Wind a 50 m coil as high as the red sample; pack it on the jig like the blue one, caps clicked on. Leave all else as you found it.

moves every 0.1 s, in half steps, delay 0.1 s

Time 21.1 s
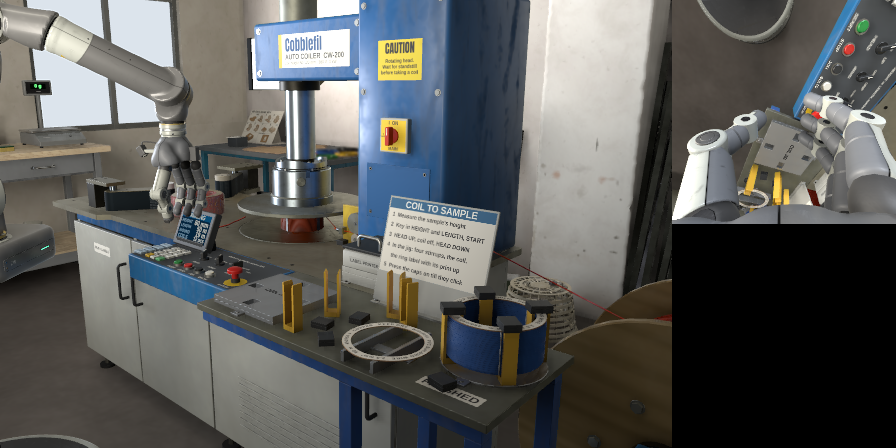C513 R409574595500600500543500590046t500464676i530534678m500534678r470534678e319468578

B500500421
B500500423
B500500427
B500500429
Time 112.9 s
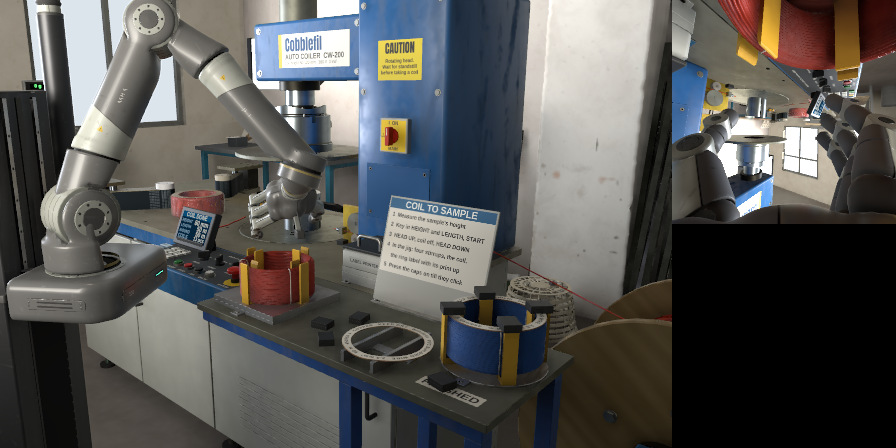C513 R470581606481557580403500477111t500426676i530561678m500560678r470561678e412474558

R486502560500534500500t500511500i500488500m500488500r500489500e444478480
R486502558500534500500t500511500i500495500m500495500r500495500e449480475
R489502549498528500500t500511500i500495500m500495500r500495500e458486478
R492500535498520498500t500511500e472492485
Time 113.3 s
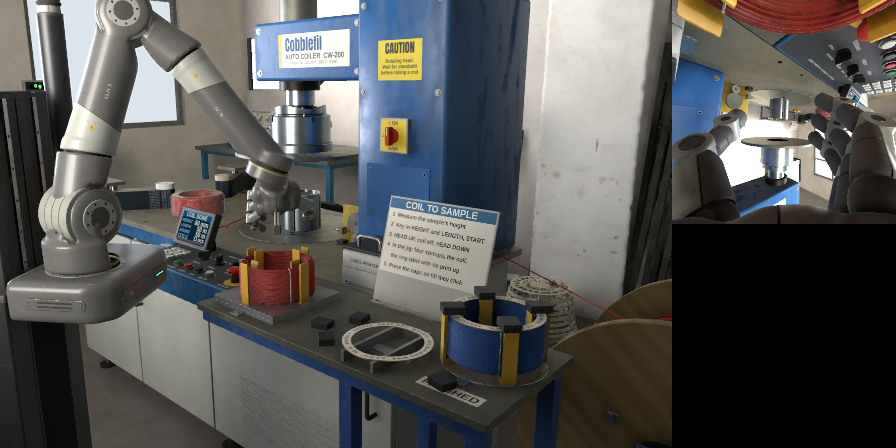C513 R467582619502557582400500503087t500437677i530548678m500548678r470548678e400469555

R496500519500512500500t500511500r500497500e485494492
Rt500499500r500499500
Rt500504499i500496499m500496499r500496499
Ri500499500m500499500r500499500
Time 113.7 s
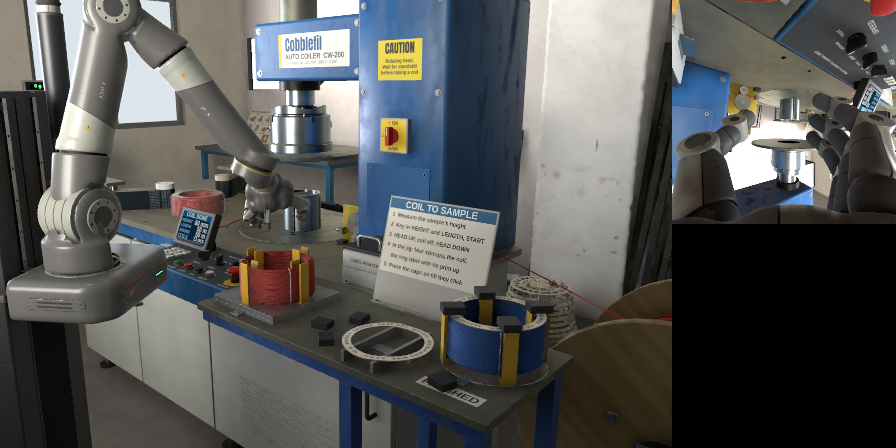C513 R467582624510557581401500513075t500447677i530545678m500545678r470546678e396468552

hold
R500500500m500500501r500499500
Rt500507499i500497499m500496499r500496499
Rt500503500i500501500m500501500r500501500
R502502500m500501500r500502500
hold
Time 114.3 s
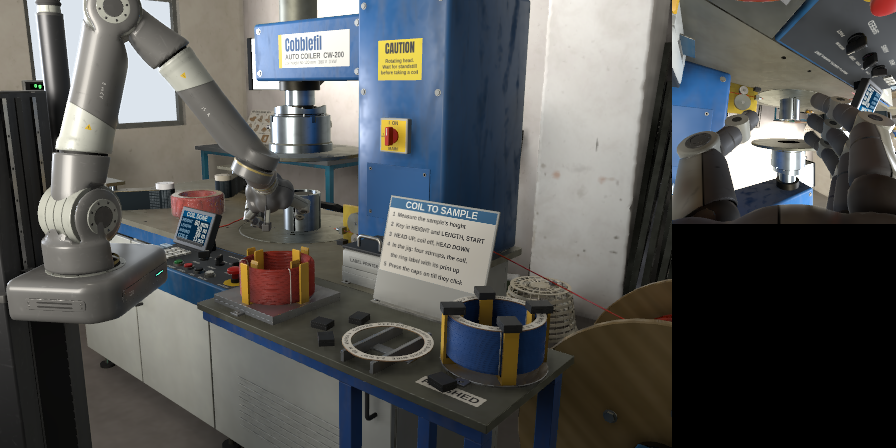C513 R467582624510557581401500513066t500453675i530543678m500543678r470543678e396468553

Rm500501500
hold
hold
R500500502
R502502504498502502500
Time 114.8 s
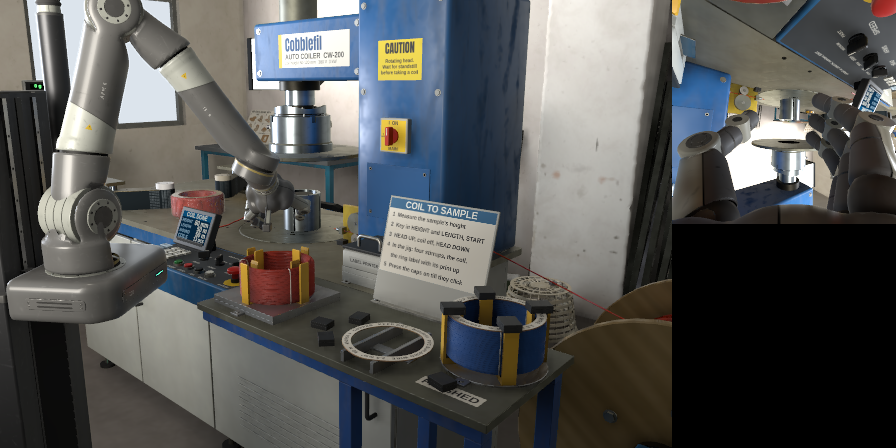C513 R467582624510557581401500513068t500453676i530545678m500545678r470545678e397468553

R505504506498506504500
R507508507497510506500
R507510509497514508500
R509512513495516509500
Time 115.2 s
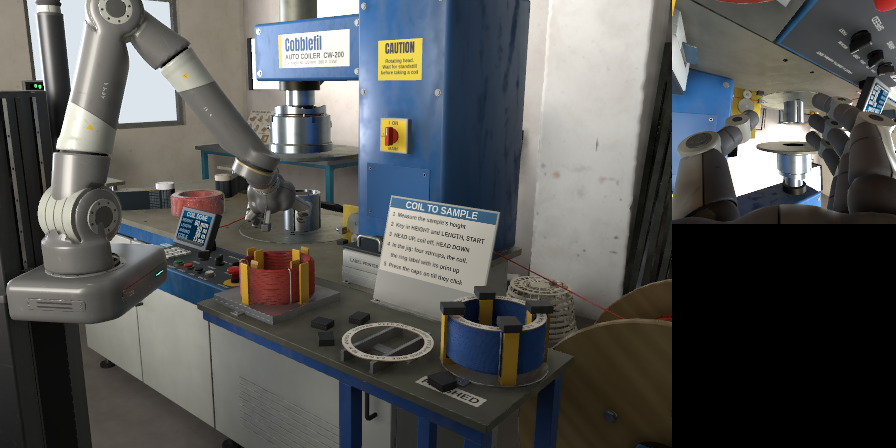C513 R468584626513559579402496519068t500453676i530545678m500545678r470545678e397468554

R512516515495520511500
R514518517495524513500
R514518517494526515500e500502504
R514520517494528515500e500502504
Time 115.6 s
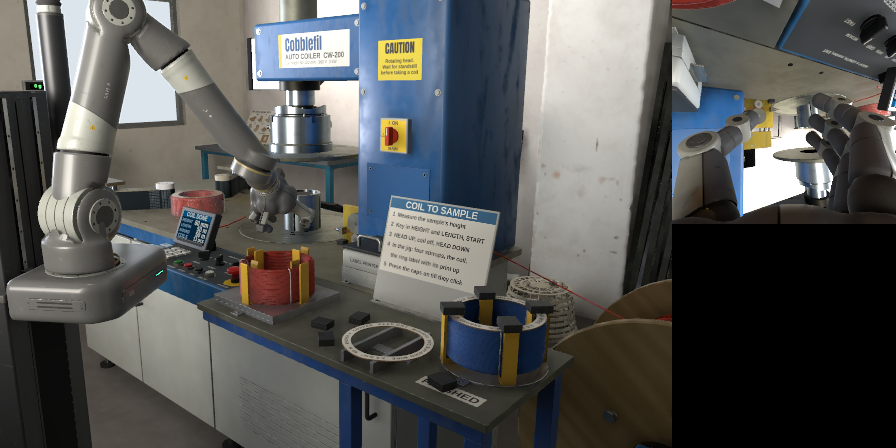C513 R471587629519564575407488534068t500453676i530545678m500545678r470545678e396469556

R514520517494532515500e499502508
R512522517494536517500e497502510
R513520513494538515500e497502512
R513520511493538513500e497502512
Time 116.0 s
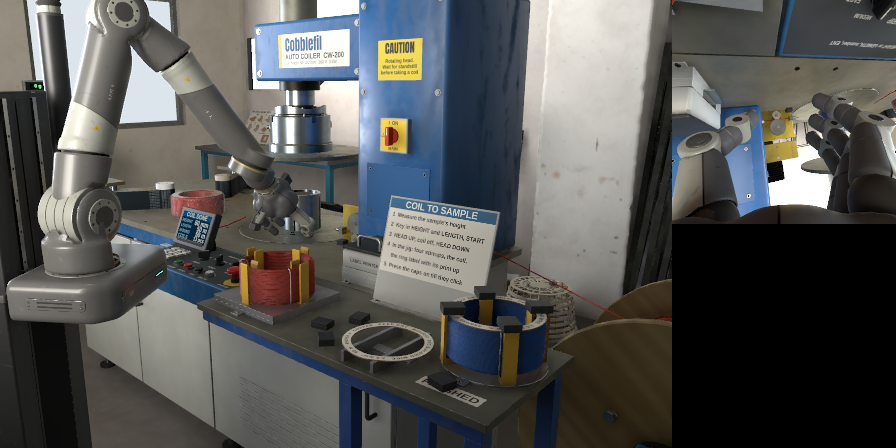C513 R474593633529570565421479558068t500453676i530545678m500545678r470545678e396469558

R511518509493540513500
R509518505495540513500
R504516502495542513500
R500514502493542511500
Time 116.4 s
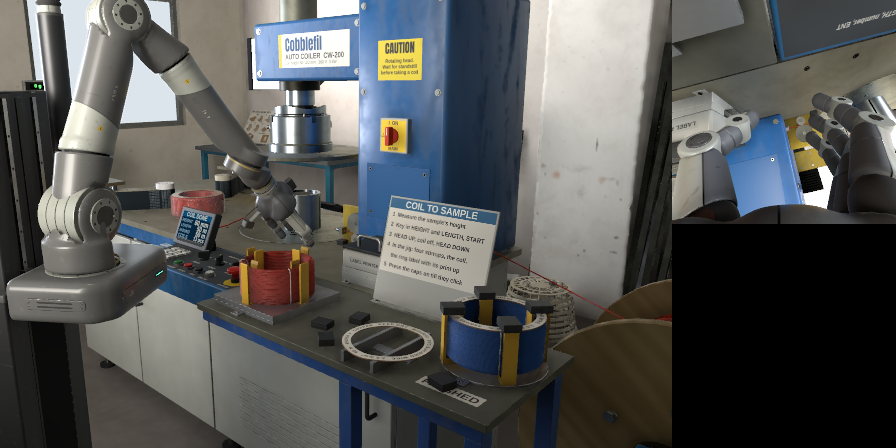C513 R477597634539576551445475580068t500453676i530545678m500545678r470545678e396470561

R495512507495540509500
R489508511495536507500
R480502522493530507500
R467498534491524509500e499504510
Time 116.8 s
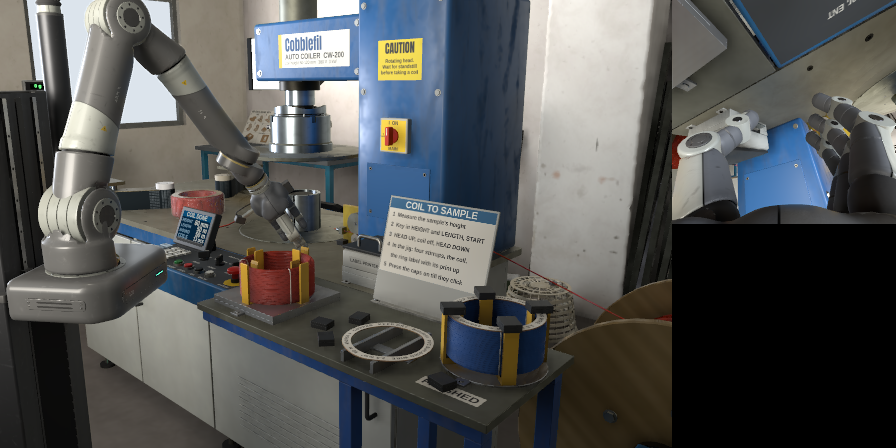C513 R475599636547581535472476593068t500453676i530545678m500545678r470545678e394471565

R450496545491516511500e492506519
R431498553489508513500e492504519
R423498550490504515500e494504517
R415500549490500519500e494506515
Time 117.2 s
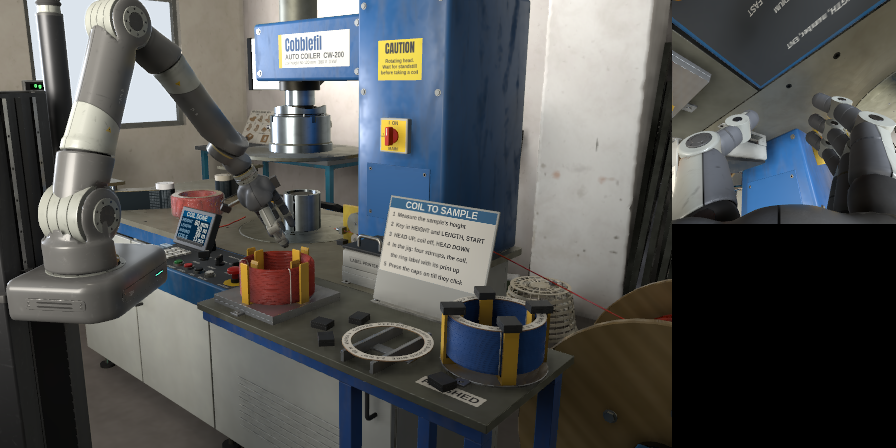C513 R463599646543587523485481597068t500453676i530545678m500545678r470545678e393472568

R404500546490498523500e494506515
R398498545493496525500e493504513
R398496541495494527500e493504513
R399496535495494527500e495504513
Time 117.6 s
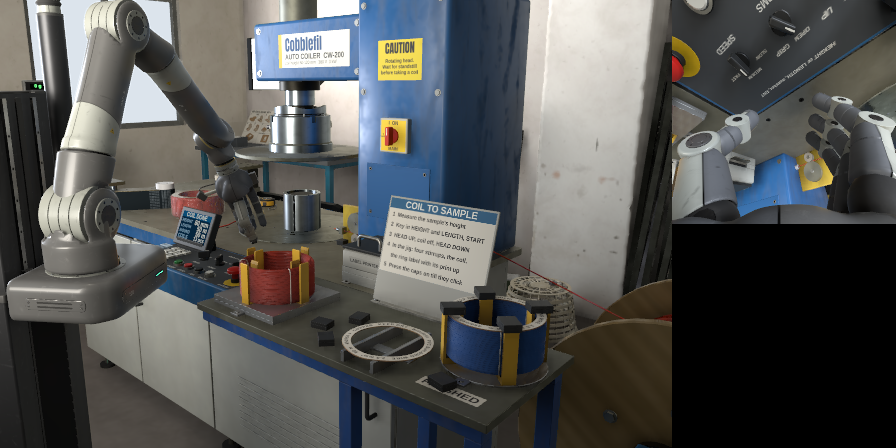C513 R441599656527595518486486598068t500453676i530545678m500545678r470545678e391473571

R405494530495492525500e497504510
R412492527496492523500e497504508
R422492522496492521500e497504508
R433492517498494518500e499502506
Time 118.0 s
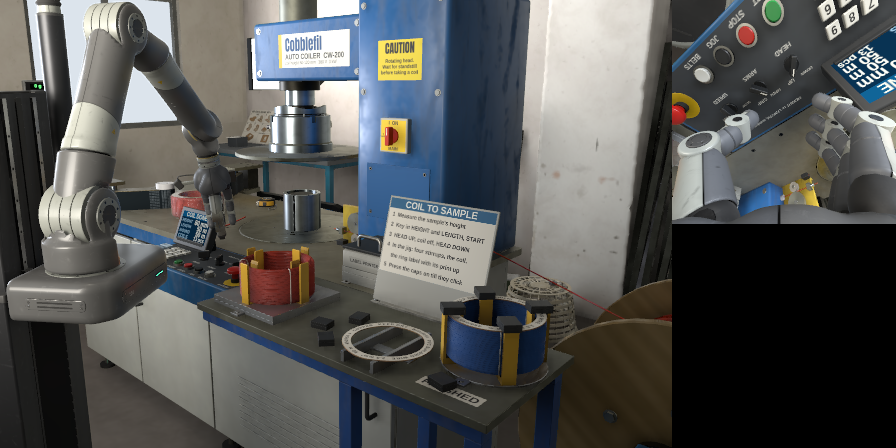C513 R419598662508599515483487598068t500453676i530545678m500545678r470545678e390474573

R447492514499494514500e500502504
R463492508499496512500e500502504
R479496506
R492498503
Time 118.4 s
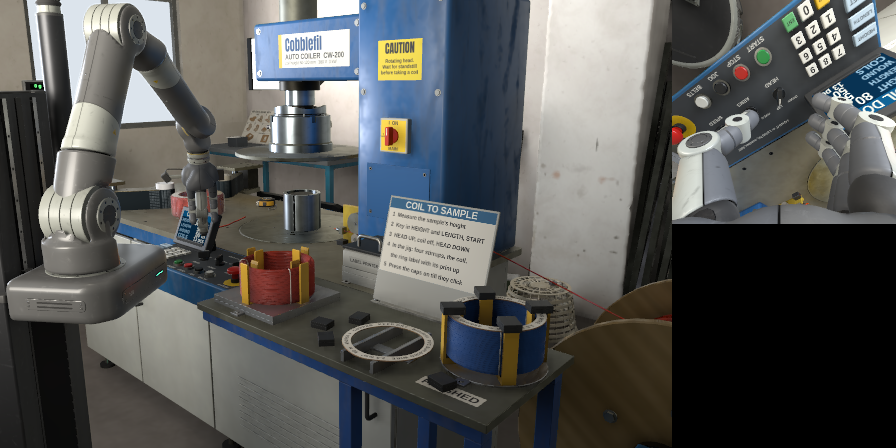C513 R408596665498599514481486597068t500453676i530545678m500545678r470545678e389474574

R498500500500498502500
hold
hold
R500512498t500502500i500498500m500498500r500498500
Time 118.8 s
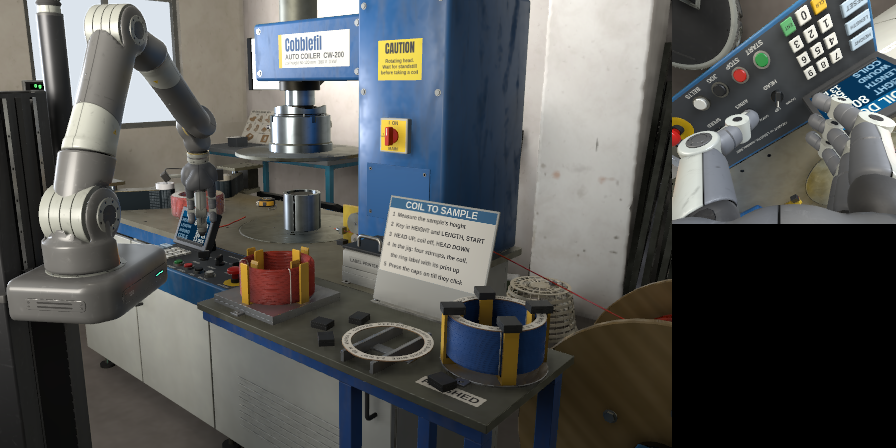C513 R407596665497599514480486597068t500453676i530545678m500545678r470545678e389474575

R500528498t500505500i500495500m500495500r500495500
R500550500m500495500
R500568500t500505500i500495500m500495500r500495500
R500568498t500505500i500495500m500495500r500495500
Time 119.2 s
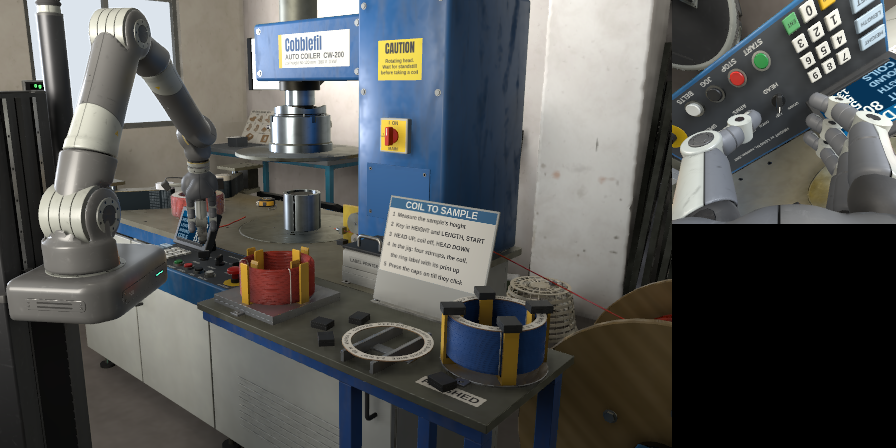C513 R407604665497599513480486597060t500457676i530541678m500541678r470541678e390476578

R500556498t500505500i500495500m500495500r500495500
R500542498t500505500i500495500m500495500r500495500
R500530500t500505500i500495500m500495500r500495500
R500514500t500505500i500495500m500495500r500495500
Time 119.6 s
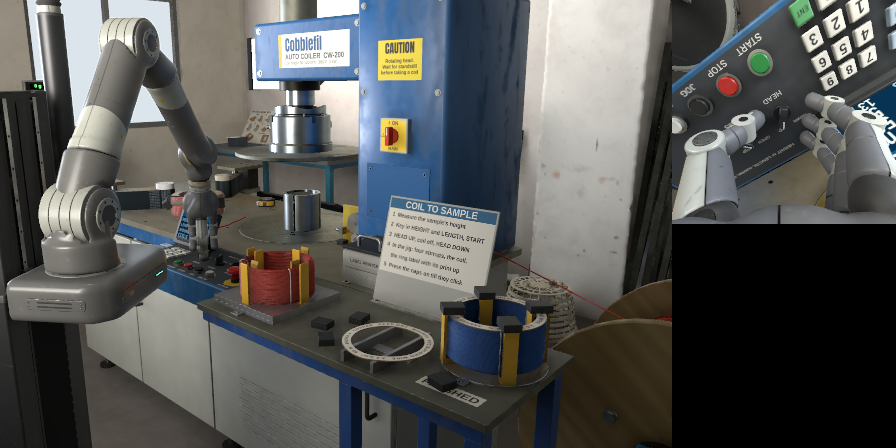C513 R407616665497599513480486597050t500462676i530535678m500535678r470535678e393480585

Rt500505500i500495500m500495500r500495500
Rt500505500i500495500m500495500r500495500
Rt500505500i500495500m500495500r500495500
Rt500505500i500495500m500495500r500495500
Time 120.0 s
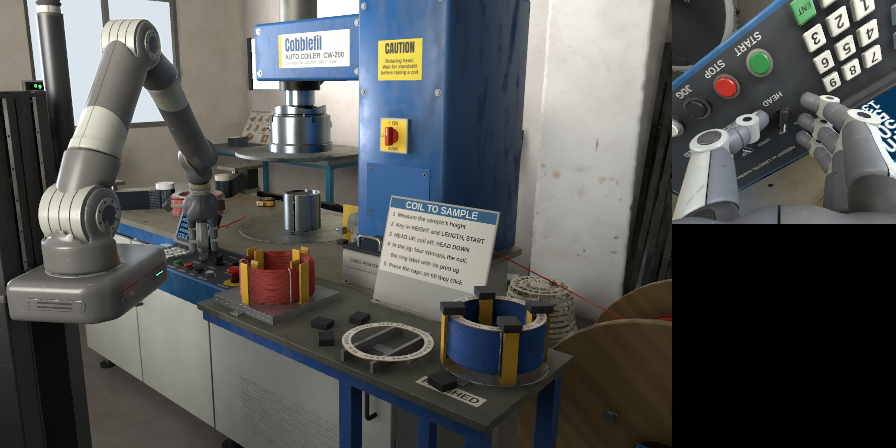C513 R407617665497599514480486597038t500468676i530529678m500529678r470529678e393480586

Rt500504500i500495500m500495500r500495500
Rt500504500i500495500m500495500r500495500
Rt500504500i500495500m500495500r500495500
Rt500504500i500495500m500495500r500495500
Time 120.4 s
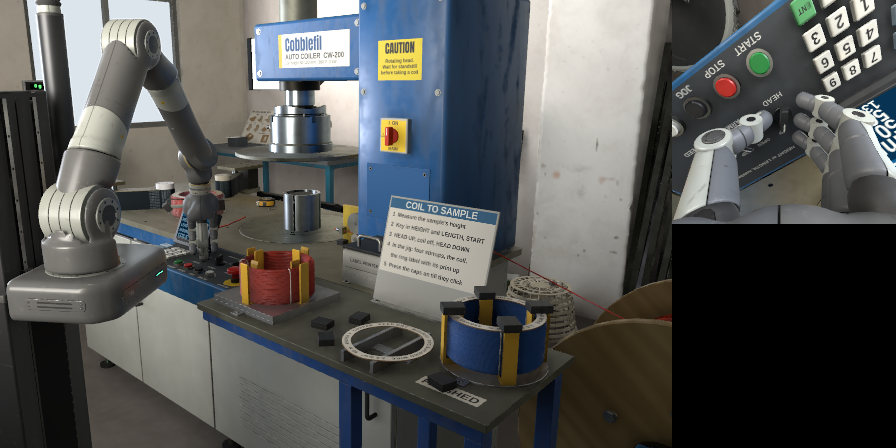C513 R407617665497599514480486597027t500472676i530523678m500523678r470523678e393480585

Rt500504500i500495500m500495500r500495500
Rt500504500i500495500m500495500r500495500
Rt500504500i500495500m500495500r500495500
Rt500504500i500495500m500494500r500495500
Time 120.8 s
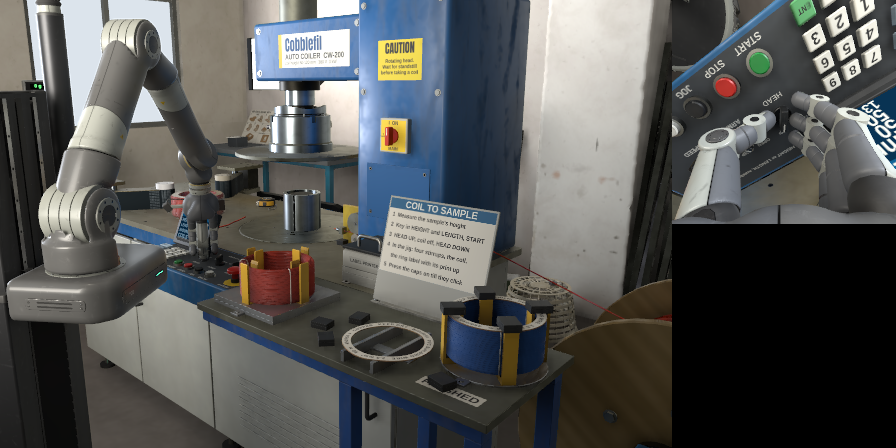C513 R407617665497599514480486597017t500477676i530517678m500517678r470517678e393480585

Rt500504500i500494500m500494500r500495500
Rt500504501i500494500m500498500r500495500
Rt500504500i500494500m500500499r500495500
Rt500505500i500495500r500495500
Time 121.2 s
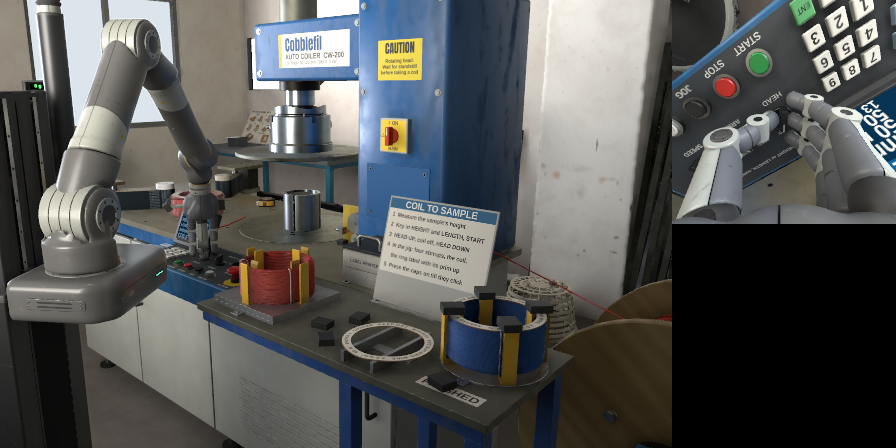C513 R407617665497599514480486597009t500481676i530511678m500514679r470512678e393480585

Rt500505500r500496500
Rt500505500
R500500500500492500500t500504498i500498499m500497499r500498499
R500502500500480500500t500509496i500495498m500493498r500496498
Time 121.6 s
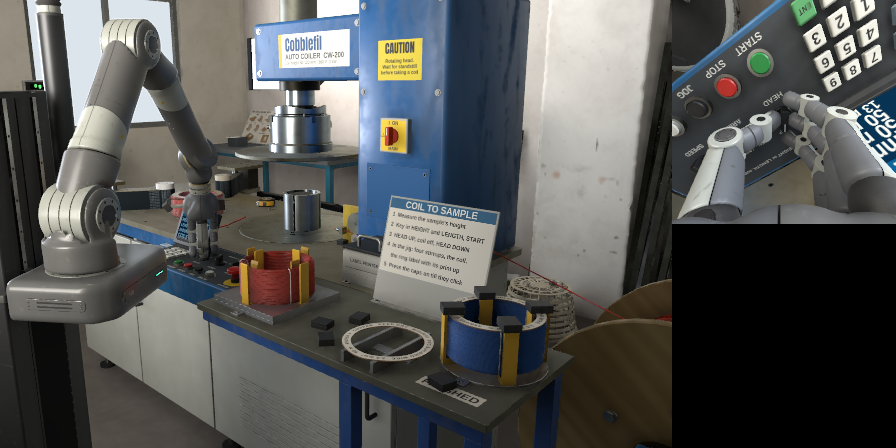C513 R407617665497599513479486597007t500485676i530507678m500515678r470507678e393480585

R500502502500466500500t500515492i500492496m500490496r500493496
R500500502500450500500t500515493i500492497m500489496r500493497
R500500502502438500500m500488496r500495498
R500500502502432500500
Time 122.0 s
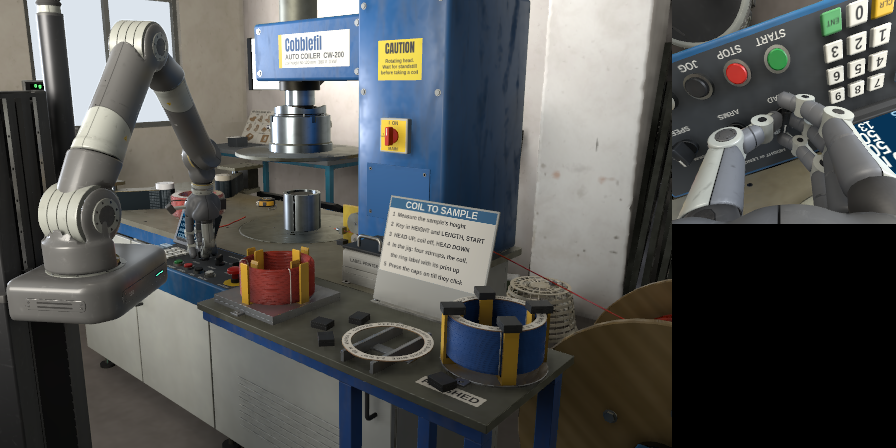C513 R407617664493599512451487586004t500487675i530499675m500515678r470501675e397481585

R498500502500428500500e529512505
R498500502500428500500
R498498502500430502500m500487495
R496500502500434502500
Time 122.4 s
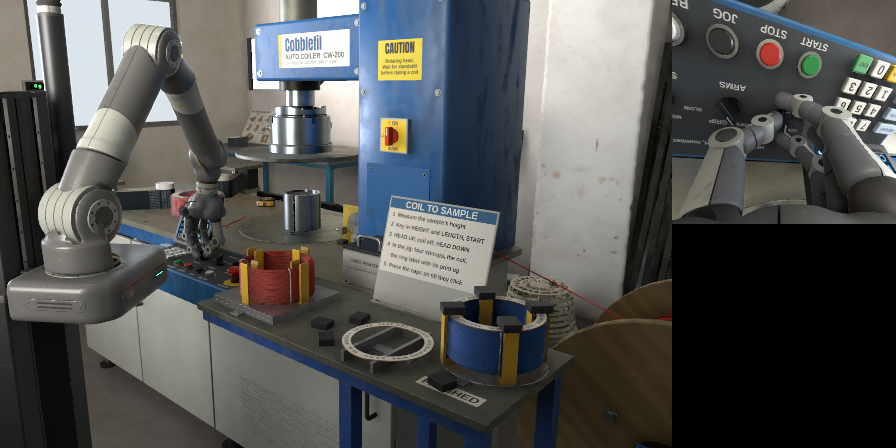C513 R408617665488599507413486548004t500487675i530497675m500515678r470499674e404483586

R496500500500444500500
R496498500500456500500
R496500500500474500500
R496500498500490500500
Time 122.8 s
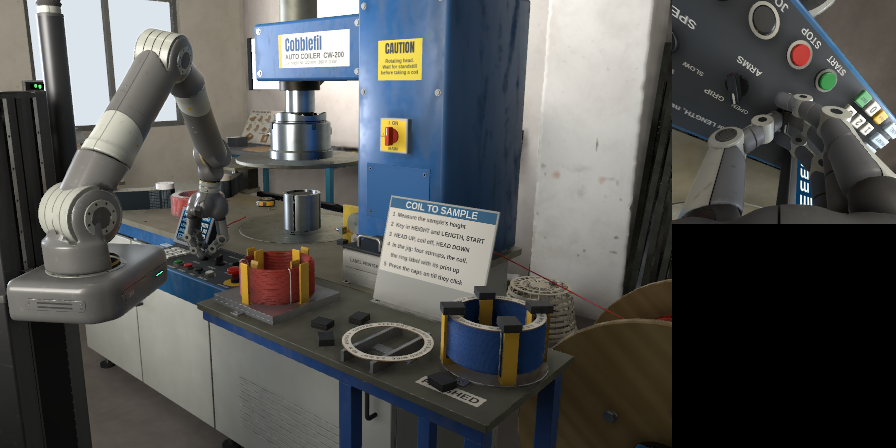C513 R408617665486599502402486512004t500487675i530497675m500515678r470499674e410486587

hold
hold
hold
Rt500510496m500490497
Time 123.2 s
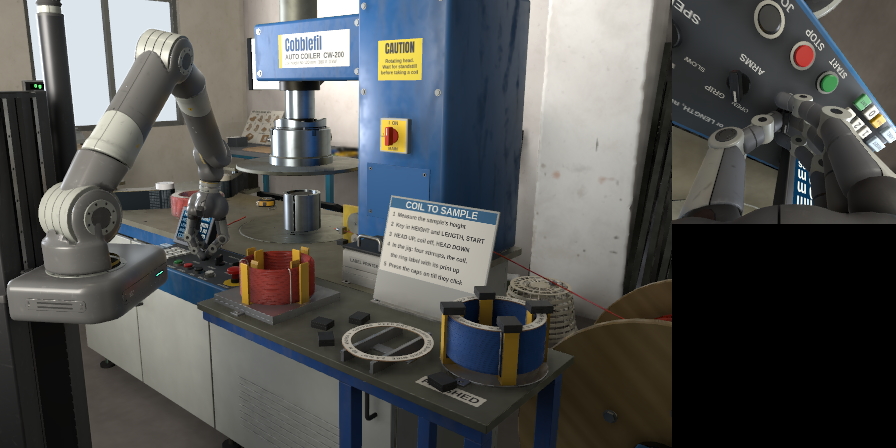C513 R408617665486599502401486509004t500487675i530497675m500515678r470499674e410487587

Rt500503499m500497499
Rt500499500i500501500m500501500r500501500
Rt500498500i500503500m500502500r500503500
Rt500497499i500504500m500503499r500504500
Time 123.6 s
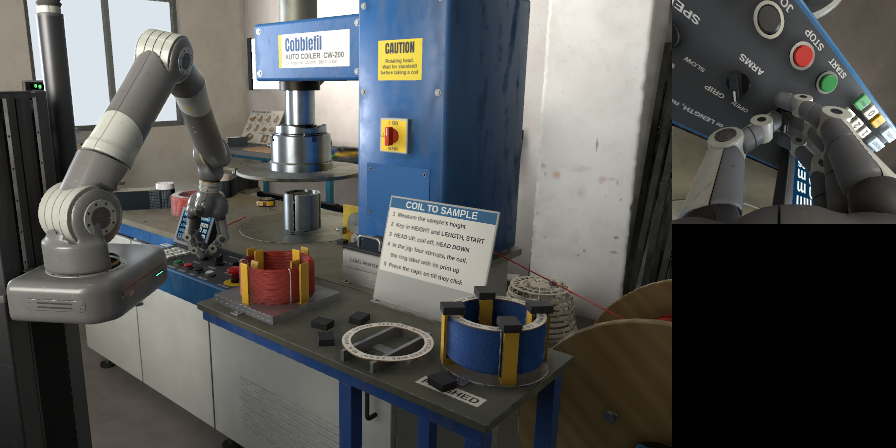C513 R408617665486599502401486509007t500485675i530498675m500516679r470499674e410487587

Rt500496500i500505501m500504500r500505501
Rt500493500i500515502m500504500r500513502
Rt500492501i500515503m500501500r500514503
R500500500t500492501i500513503r500512503
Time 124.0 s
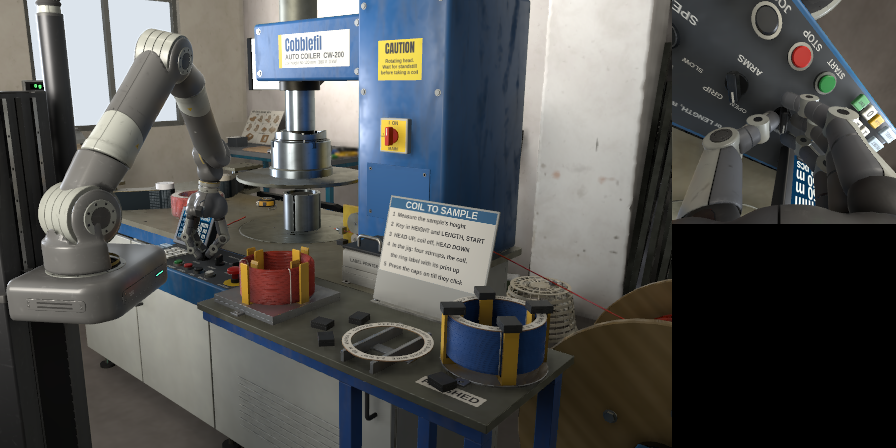C513 R407617665486599502401486510016t500480675i530508676m500520678r470509675e410487587

Rt500497501m500499500
R500498500t500502500i500504501
R500488500t500504500i500502500r500502500
R500474498
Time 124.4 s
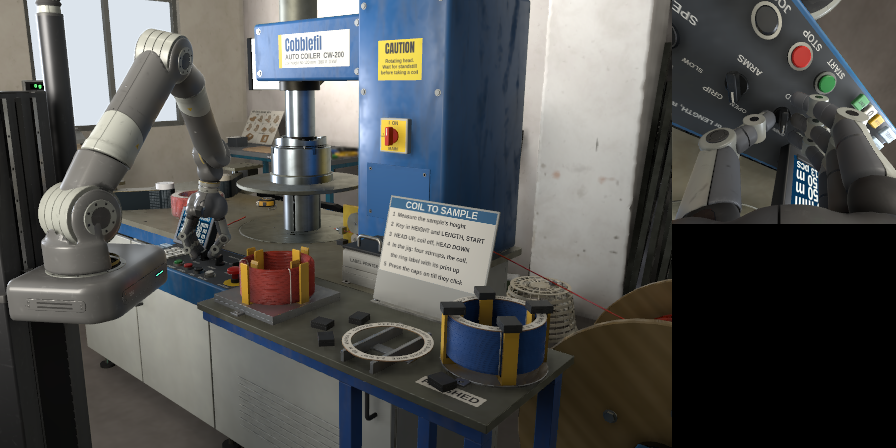C513 R407617665486599502401486510019t500477676i530518678m500519678r470517678e410487587

R505454493r500501500
R512438485
R521438474e484470459
R526446465
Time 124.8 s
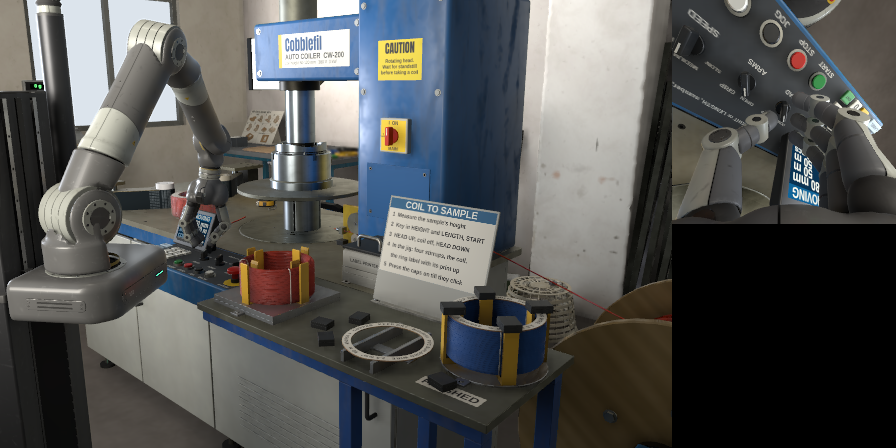C513 R409606663486599502401486510016t500479676i530518678m500519678r470518678e408482582

R523462469
R514478480
R505490493
R502498498
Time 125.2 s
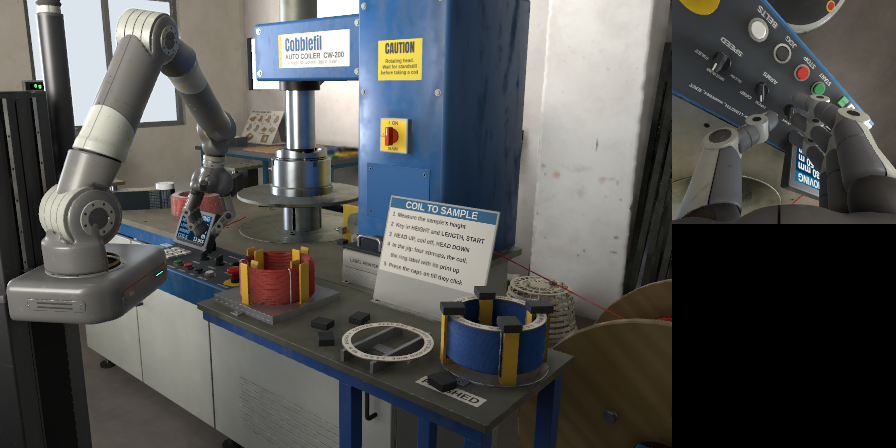C513 R413598657486599502401486510016t500479676i530518678m500519678r470518678e406477574

hold
R500500500
hold
hold
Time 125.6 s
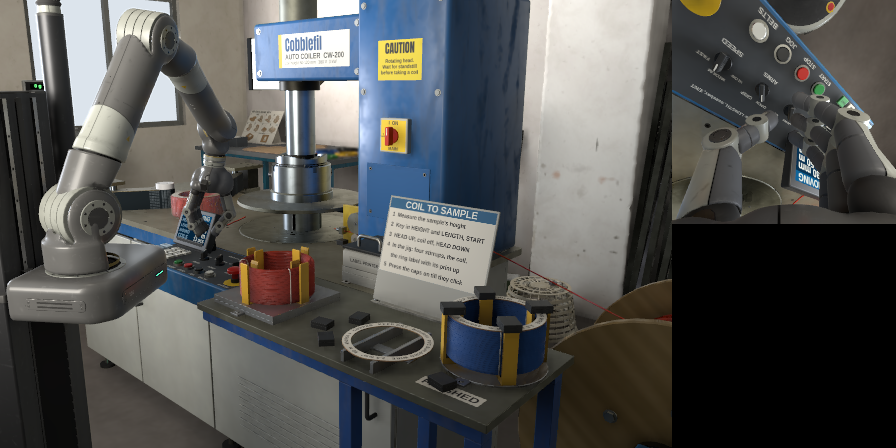C513 R413598657486599502401486510016t500479676i530518678m500519678r470518678e406477574

Rt500494503i500509503m500505502r500509503
Rt500478506i500538506m500525506r500538507
Rt500452506i500571499m500550505r500570499
Rt500438499i500581485m500558499r500581485
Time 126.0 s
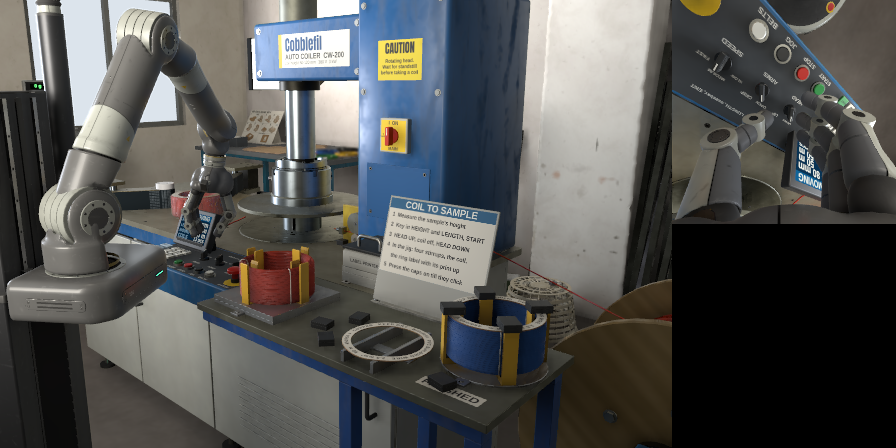C513 R413598657486599502401486510043t500467680i530542684m500534683r470542684e406477574

Rt500448494i500559480m500546493r500558480
Rt500469493r500530485
Rt500486495i500516489m500511496r500516489
Rt500494497i500513490r500513490
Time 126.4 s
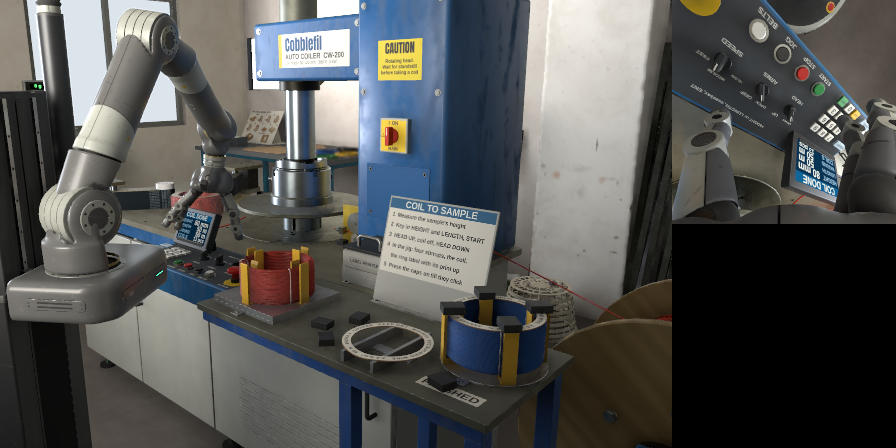C513 R413598657486599502401486510152t500411678i530613666m500588679r470613666e406477574

Rt500498499i500510492m500499500r500510492
R500488500t500508499m500489500
R500472500t500511499m500488500
R502456498500502500500t500510499m500489499
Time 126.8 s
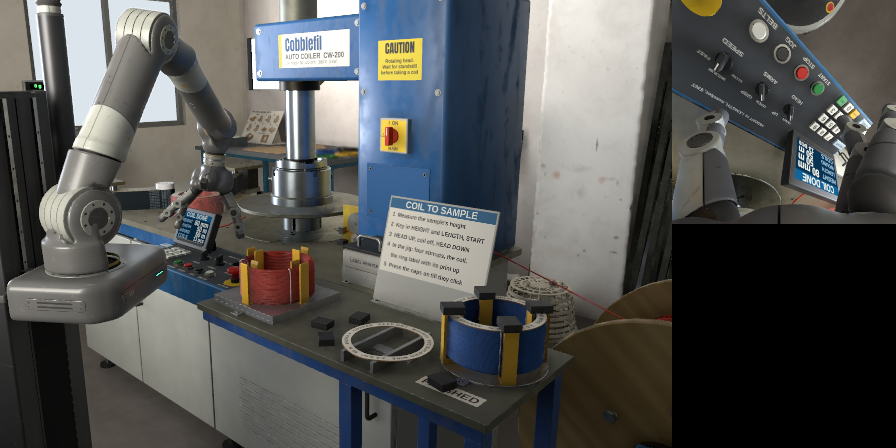C513 R413597657486599502401486510145t500414677i530624657m500582679r470625657e406477574

R503444494t500508499m500489499
R516454478498504500500t500508500m500488500
R532474458498508498500t500507500m500487500
R546490439500510498500t500507500m500487501
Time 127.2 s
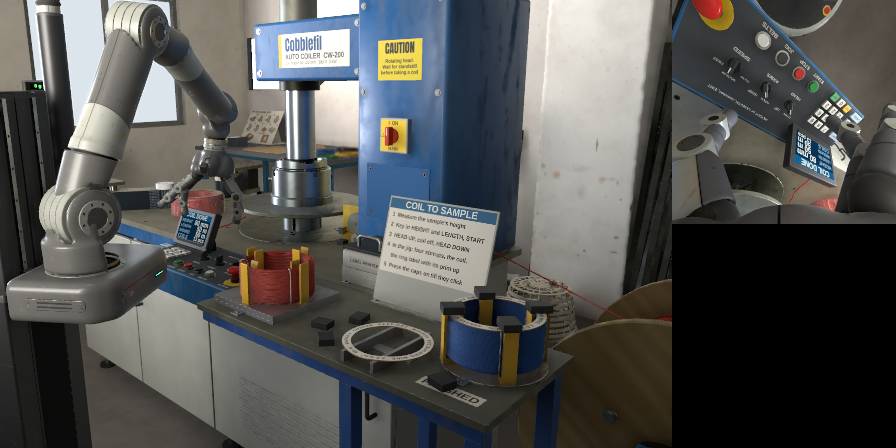C513 R416587654487599502402486513119t500425676i530624657m500567678r470625657e403474568

R553496428500510498500t500507499m500488500
R556500424498510500500t500508500m500488500
R558500423498512500500t500509500m500488499
R560500421498512498500t500510500m500488493
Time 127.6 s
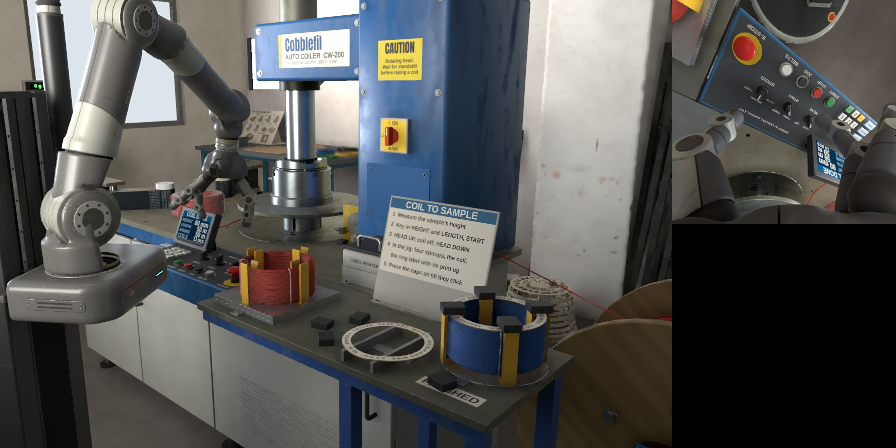C513 R428586638488599503403487521096t500433676i530624657m500552678r470625657e400470559

R560500419498510498500t500510500m500488488
R558500421498510498500t500510500m500487484
R558500421498512498500t500510500m500489489
R558500421498512498500t500510499m500490494
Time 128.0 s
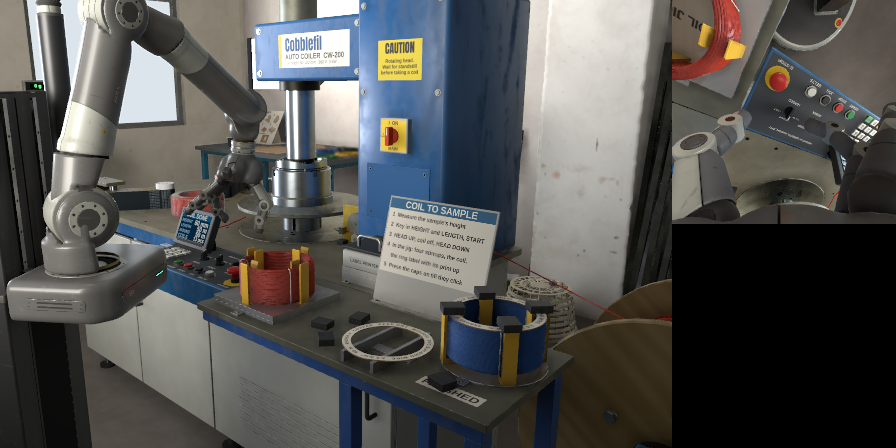C513 R441586620489599503405488529067t500444676i530624657m500535663r470625657e397468551

R558500421498510498500t500511492m500491498
R560500421498510496500t500512487m500494499
R560498421498510496500t500512484m500495500
R558498421498512498500t500512488m500496500
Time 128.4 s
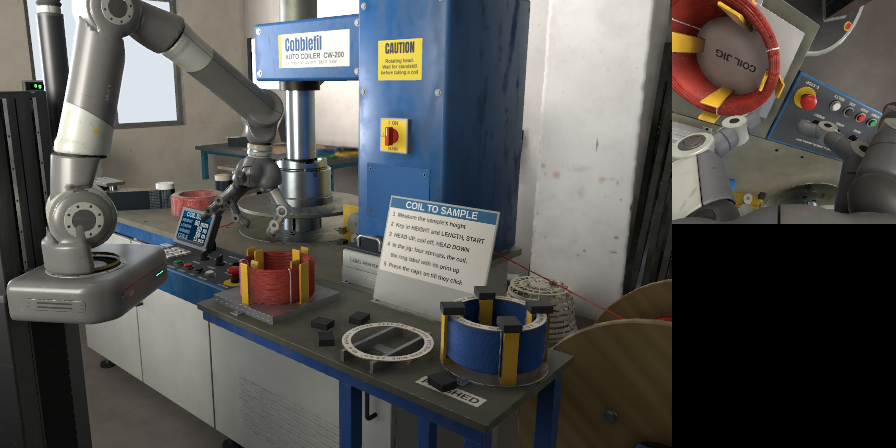C513 R455586602491600503407490537043t500459667i530624657m500525660r470625657e396467546

R558500421498512498500t500509493
R558500421498510498500t500507498m500499500
R558500421498510498500t500505500
R560500421498512498500t500505501
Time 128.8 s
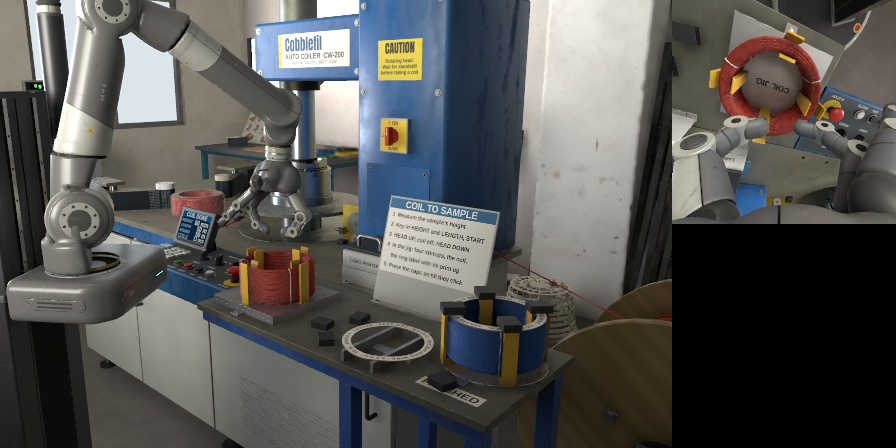C513 R468586585492600503411491544029t500470657i530624657m500522660r470625657e398467543

R560500421498512498500t500503500m500498499
R558500421498510498500t500501500m500500501
R558500421498510498500t500501500m500498500
R558500421500512496500t500503499i500496503m500495498r500497502
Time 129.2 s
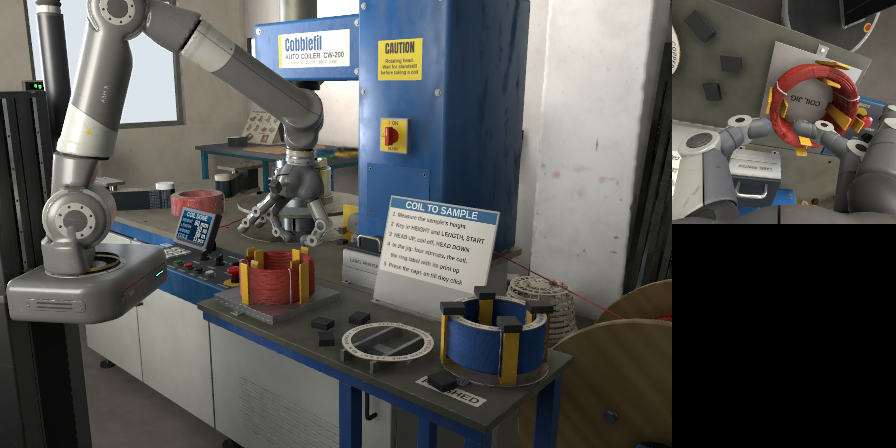C513 R481586567493600503415492552025t500473657i530624657m500522660r470625657e403468541

R558500421500512496500t500503500i500500499m500501500r500499500e530508497
R558500421498510498500i500501499r500501499
R558500423498510498500m500503501
R560502421498512496500
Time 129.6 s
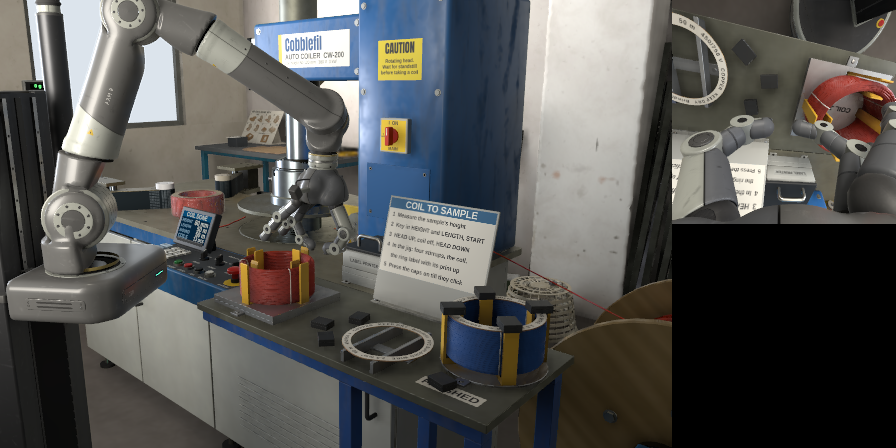C513 R495586550494600503419493559022t500476657i530624657m500521660r470624657e410470540

R558502421498512496500
R555510428498510498500
R551520430498510498500
R539542446500512496500
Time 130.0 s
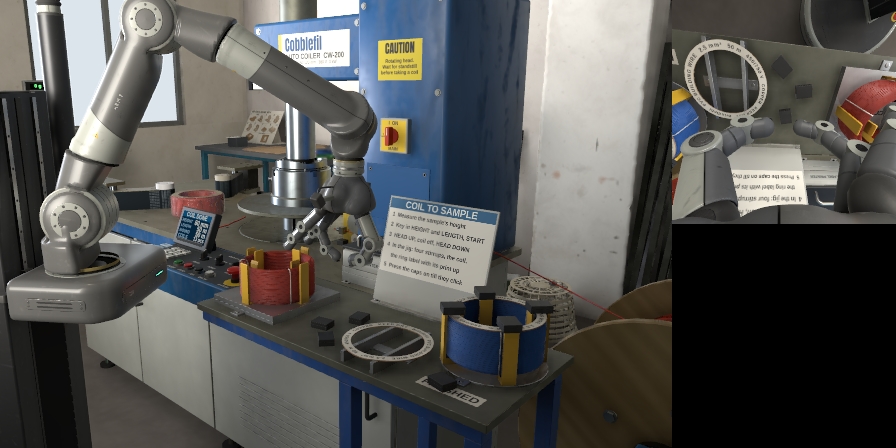C513 R507587533495600503425495566022t500476658i530625657m500522660r470625657e421474537

R525568467500512496500
R513584487498510498500
R504588498498506498500
R498572500500504496500
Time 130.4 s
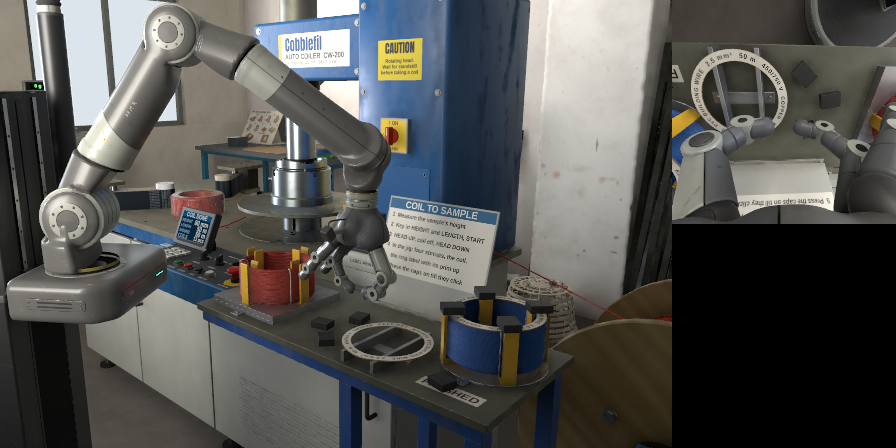C513 R513603526496600502430496572022t500476658i530624657m500522660r470625657e431480534

R496548500e519514506
R498524502
R498510502500500500500
hold
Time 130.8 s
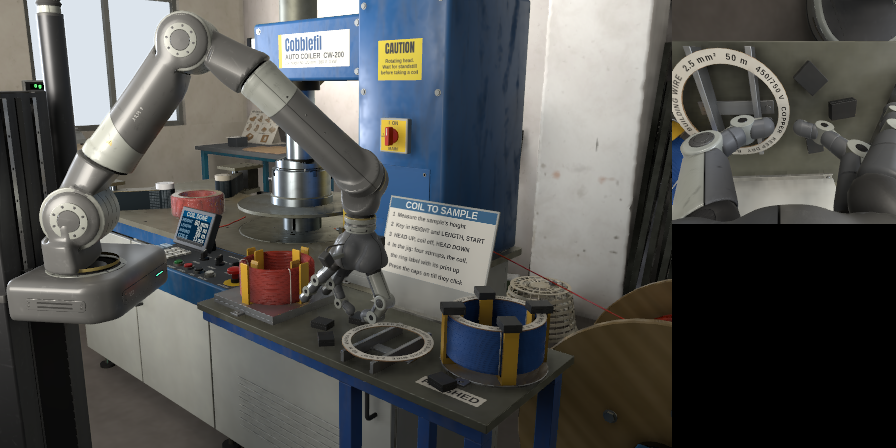C513 R512612526498600502431497573022t500476658i530624657m500522660r470625657e436483535

hold
R500506502
R500514504
R500522502
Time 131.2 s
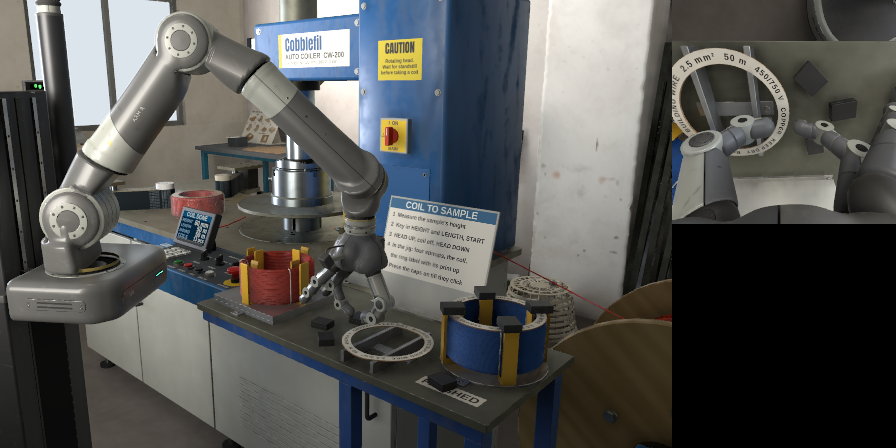C513 R512613526498600502431497573022t500476658i530624657m500522660r470625657e436484535

R500526502
R500524502
R500518500
hold
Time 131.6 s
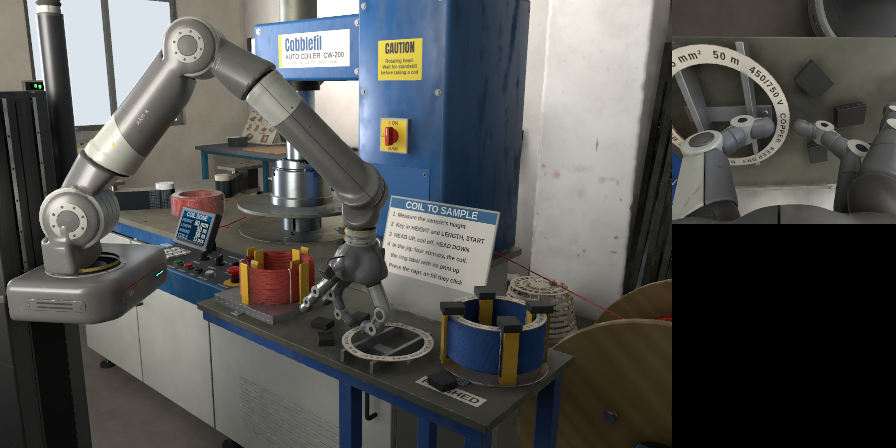C513 R512619527498600502431497573022t500476658i530624657m500522660r470625657e439486535

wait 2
R500500500t500504500m500496500
Rt500505500m500495500
Rm500495500
Rt500504500m500495500
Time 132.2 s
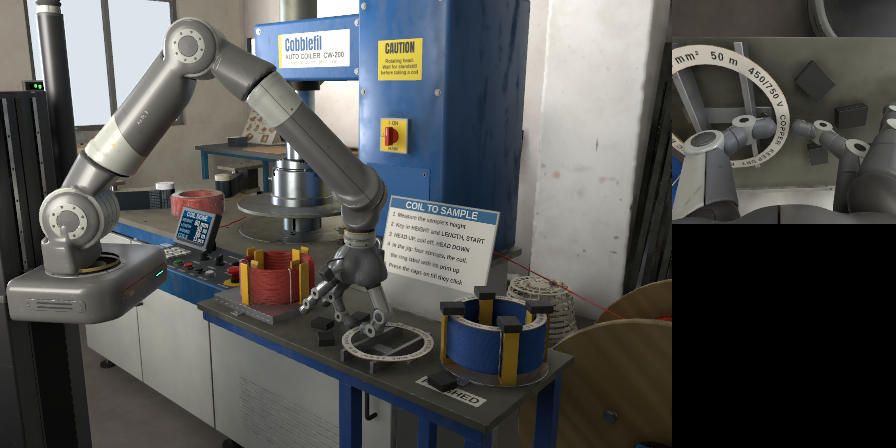C513 R512619527498600502431497573017t500479657i530624657m500519660r470625657e439486535

Rm500495500
Rt500503500m500495500
Rt500504500m500495500
Rt500504500m500495500
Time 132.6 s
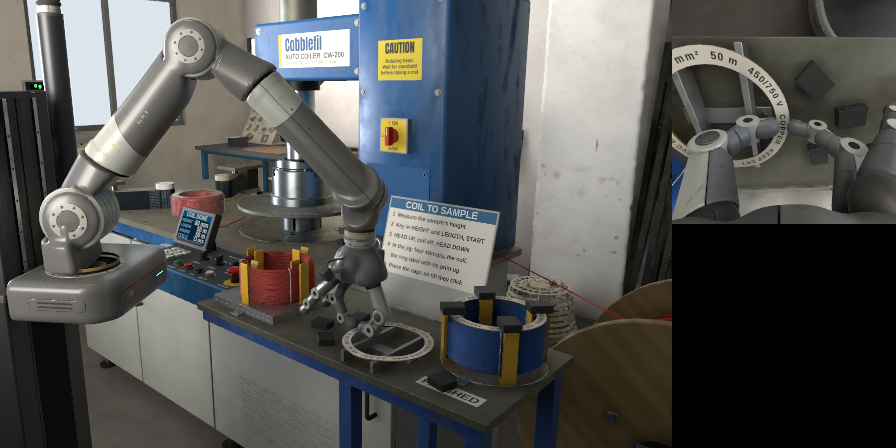C513 R512619527498600502431497573008t500482658i530624657m500513660r470625657e439486535

Rt500500499i500499501m500497498r500498501
Rt500501498i500493506m500496496r500494505
Rr500493506
Rt500503498i500492506m500494497r500492506
